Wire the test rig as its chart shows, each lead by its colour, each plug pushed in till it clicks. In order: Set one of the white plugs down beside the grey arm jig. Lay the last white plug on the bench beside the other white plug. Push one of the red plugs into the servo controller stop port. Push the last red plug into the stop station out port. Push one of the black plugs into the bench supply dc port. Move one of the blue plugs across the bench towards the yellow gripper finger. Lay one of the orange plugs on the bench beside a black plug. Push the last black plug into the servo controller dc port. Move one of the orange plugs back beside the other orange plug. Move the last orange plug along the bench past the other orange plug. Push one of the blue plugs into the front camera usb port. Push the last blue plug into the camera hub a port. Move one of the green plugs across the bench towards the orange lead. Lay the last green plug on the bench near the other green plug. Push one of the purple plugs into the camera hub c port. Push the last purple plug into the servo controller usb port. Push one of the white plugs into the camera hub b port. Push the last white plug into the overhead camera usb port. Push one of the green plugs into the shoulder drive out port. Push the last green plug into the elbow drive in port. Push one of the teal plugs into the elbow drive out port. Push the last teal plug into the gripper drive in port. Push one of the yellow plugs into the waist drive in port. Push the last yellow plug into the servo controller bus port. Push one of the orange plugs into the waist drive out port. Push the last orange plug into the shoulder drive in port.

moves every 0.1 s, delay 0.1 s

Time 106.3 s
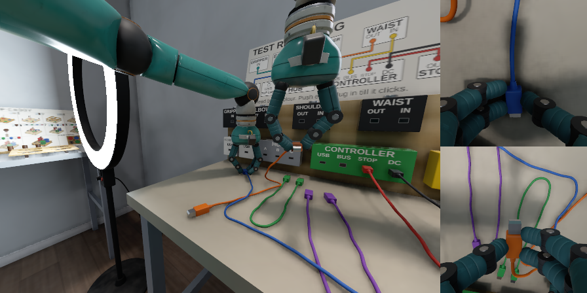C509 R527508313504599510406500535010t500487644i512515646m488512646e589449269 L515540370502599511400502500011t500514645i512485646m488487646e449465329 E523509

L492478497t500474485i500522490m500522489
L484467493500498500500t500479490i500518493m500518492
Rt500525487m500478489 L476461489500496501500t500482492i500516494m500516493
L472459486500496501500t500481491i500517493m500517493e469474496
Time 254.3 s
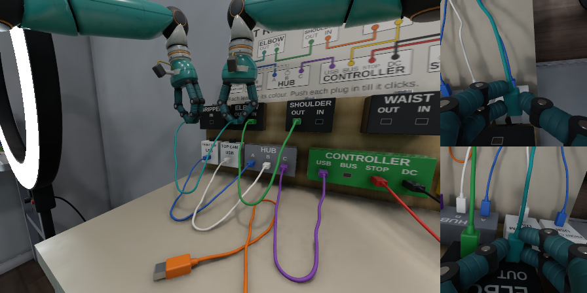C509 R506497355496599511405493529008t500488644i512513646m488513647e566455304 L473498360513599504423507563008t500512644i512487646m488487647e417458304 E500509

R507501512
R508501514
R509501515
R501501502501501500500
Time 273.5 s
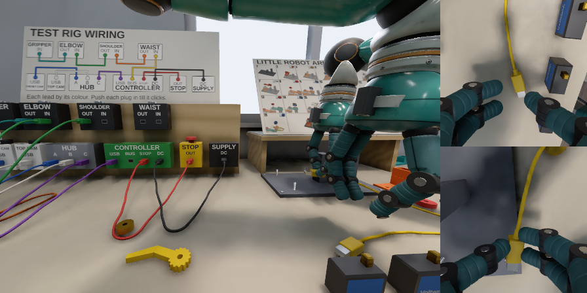C509 R553526333489599500500500400008t500488643i512513645m488514646e612477281 L542525297489599501509502400021t500519645i512481646m488482647e474458296 E500509

L497504499500494500500
L496506499500491500500
L496509500500490500500e499500501
L497515500500492500500
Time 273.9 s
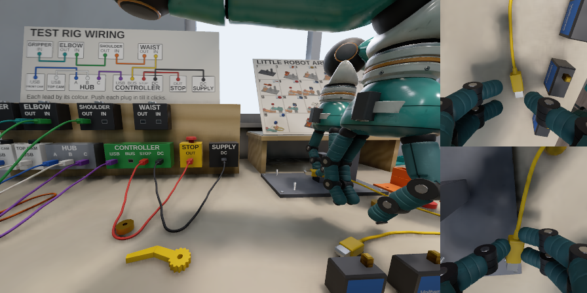C509 R553526333489599500500500400008t500488643i512513645m488514646e612477281 L541527296489599500519502402021t500519645i512481646m488482647e473459297 E500509

L498520499500494500500
L499524499
L499523500
L500517500
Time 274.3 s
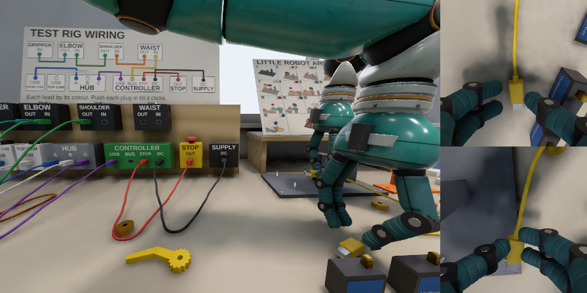C509 R553527333489599500500500400008t500488643i512513645m488514646e612477281 L540536296489599499526502404021t500519645i512481646m488482647e473463297 E500509

L500510500
L500504500
hold
hold
L499501500500501500500
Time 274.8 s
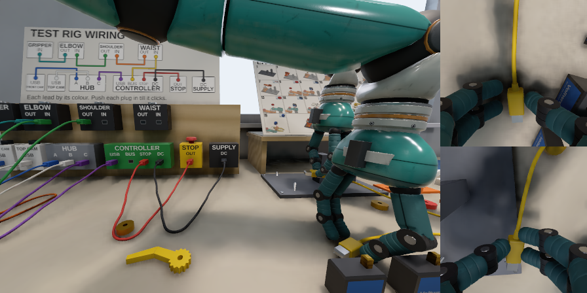C509 R553526333489599500500500400008t500488643i512513645m488514646e612477281 L540540296489599500526502404021t500519645i512481646m488482647e473466297 E500509

hold
L499501501499501500500i500500501
hold
Lt500501501i500500501
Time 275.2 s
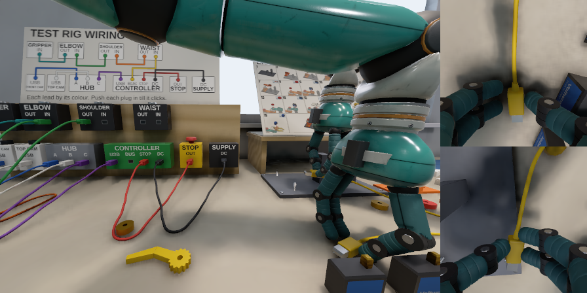C509 R553526333489599500500500400008t500488643i512513645m488514646e612477281 L540540296489599499525502403020t500519645i512482646m488482647e473466298 E500509

Lt500501500
Lt500496500i500504501m500505500
Lt500494500i500505500m500506500
Lt500495500m500506500
Lt500495500i500506500m500506500
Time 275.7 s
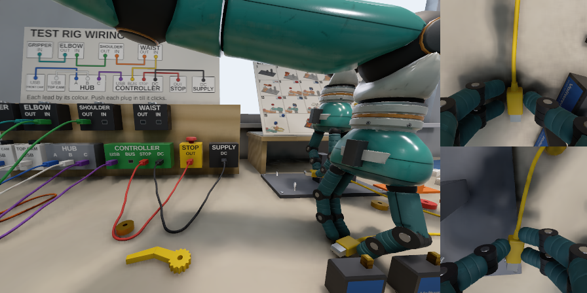C509 R553526333489599500500500400008t500488643i512513645m488514646e612477281 L540540296489599499525502403015t500517646i512484647m488485647e473466298 E500509

Lt500498499i500502499m500502499
Lt500488495i500509497m500510496
Lt500478488i500517492m500518491
Lt500473485i500521490m500522489
